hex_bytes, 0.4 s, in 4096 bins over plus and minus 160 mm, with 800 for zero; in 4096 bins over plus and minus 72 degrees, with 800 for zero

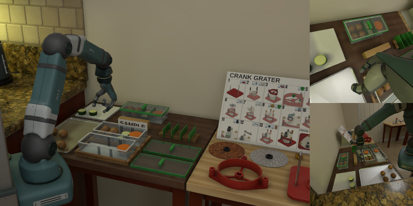R -254 694 1663, -58 81 1, 81 58 9, 24, tips 15 20 124, 15 74 125, 6 43 74. Base. Camera 797, 0 38 93, 100 1 0

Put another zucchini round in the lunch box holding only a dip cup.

AE46CE91F78A6904DEC06800800800800800800800800800800800800
